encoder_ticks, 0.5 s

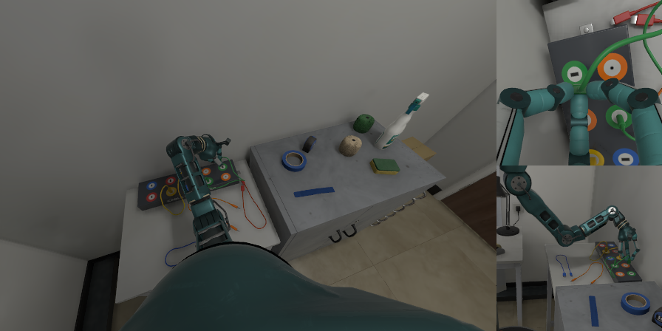R joints -13 34 88 -46 -83 -143, 618 -1 126, 16 -29 -95, -77 57 -30, 6, tips 0 -15 151, 15 8 151, -2 1 149. Torso joints 648. Base. Camera 103 -17 735, 59 -14 -79, -23 -97 0
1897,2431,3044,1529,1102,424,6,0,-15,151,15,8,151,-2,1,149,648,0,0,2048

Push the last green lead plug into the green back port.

1858,2488,2827,1423,1189,364,0,1,-3,145,3,-4,143,0,-1,148,647,0,0,2048
